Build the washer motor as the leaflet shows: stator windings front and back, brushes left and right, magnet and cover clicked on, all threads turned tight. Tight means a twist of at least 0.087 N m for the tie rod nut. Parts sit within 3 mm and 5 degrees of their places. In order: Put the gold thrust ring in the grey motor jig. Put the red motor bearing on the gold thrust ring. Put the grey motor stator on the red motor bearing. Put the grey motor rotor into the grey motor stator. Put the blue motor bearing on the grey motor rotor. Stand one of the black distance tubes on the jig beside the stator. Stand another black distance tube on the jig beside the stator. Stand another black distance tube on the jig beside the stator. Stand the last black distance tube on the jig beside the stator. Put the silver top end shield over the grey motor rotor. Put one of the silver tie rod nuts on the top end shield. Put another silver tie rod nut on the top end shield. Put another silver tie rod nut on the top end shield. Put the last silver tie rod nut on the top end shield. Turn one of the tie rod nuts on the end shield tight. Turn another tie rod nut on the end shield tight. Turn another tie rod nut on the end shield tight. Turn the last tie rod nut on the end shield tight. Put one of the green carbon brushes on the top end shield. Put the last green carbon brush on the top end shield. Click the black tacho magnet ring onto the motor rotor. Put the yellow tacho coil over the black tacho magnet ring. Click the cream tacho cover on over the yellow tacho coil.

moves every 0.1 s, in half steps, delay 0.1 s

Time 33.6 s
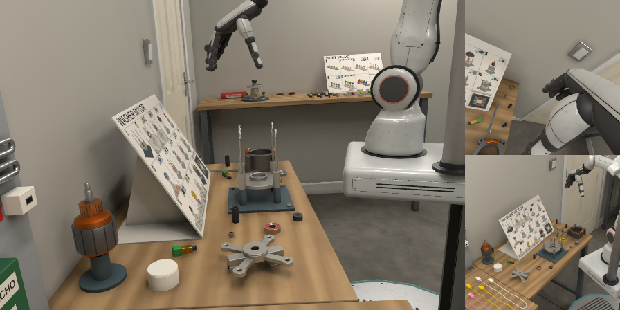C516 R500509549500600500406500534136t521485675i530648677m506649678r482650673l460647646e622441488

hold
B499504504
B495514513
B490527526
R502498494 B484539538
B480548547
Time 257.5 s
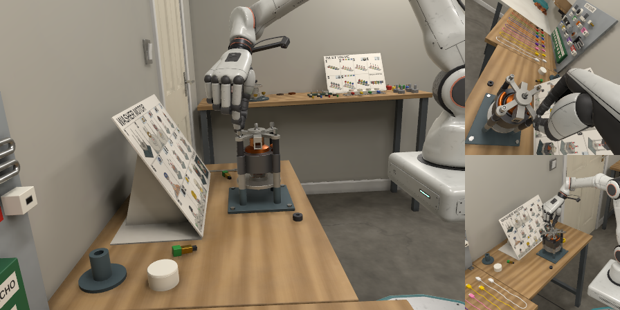C516 R500545479495600496463494407000t521551676i523579679m509562598r486559587l470557579e601447479

R502500501497552498500t502514495i502484494m500500498r500501498l500500498
R503498500498558499500t503516495i502484494
R503498500498558499500t504517495i502483494
R504498501497558500500
R503498500497558500500t506519494i503482493m500501498r499500499l501501499
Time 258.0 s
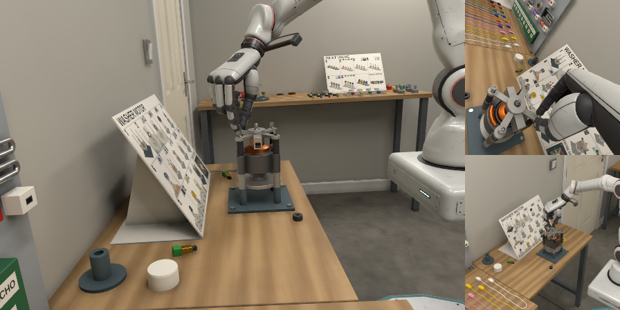C516 R500544480496600495423494436000t519552676i523578678m509562596r486559585l469557577e613443474

R503498500500558500500t506519494i503481493r499500498
R503498500500544500500t507520493i503480492l500501499
R503498500502520501500
Rt508522493i504478491m500500498r500501498l500500499
hold
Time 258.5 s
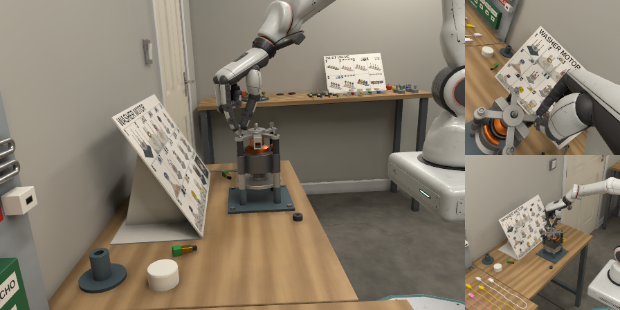C516 R500544480496600495405494468000t518553676i523577678m509563594r485559583l469558576e623441469

Rt509523492i504477490m500500498l501500498
Rt505512497i502488496m500500499l501500500
Rt500500499i500500501m500500501r500500501l500500501
Rt500499500i500501500
Rt500498500i500501500
Ri500502499
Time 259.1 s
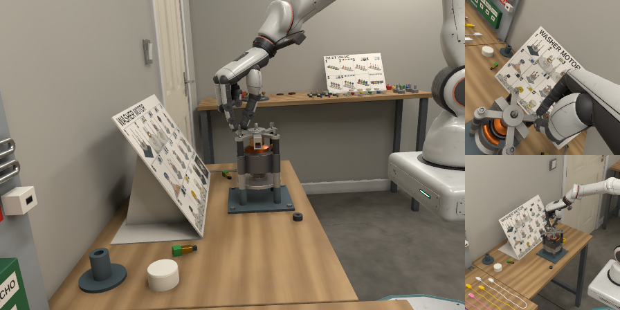C516 R500544480495600496406494468000t517551676i523579679m509563593r486560583l468558575e624440469

Rt501498500i500502499
Rt502494500i499508499m500499504r500498504l501499503
Rt503493500m500499507r500498506l501498505
Rt503496500i499505500m499501506r500498507l500500504
Rt502501501m499501505r500499506l500500504
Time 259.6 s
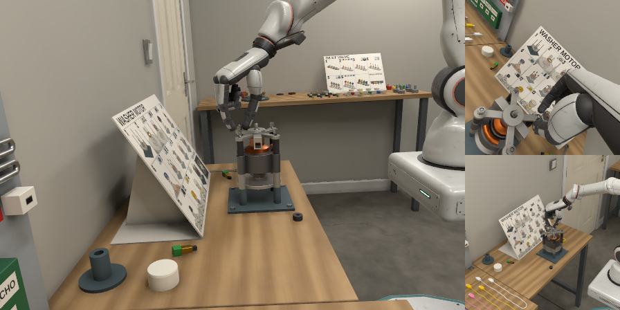C516 R500544480495600496406494468009t520544676i522586678m509562599r486558588l469556579e624440469

Rr500500503
Rm500500503r500500503l501500502
R501498498500486500500t500501500l501500502
R501498498502460501500m500499502l501499501
R502498501503442502500m500499502l501499501
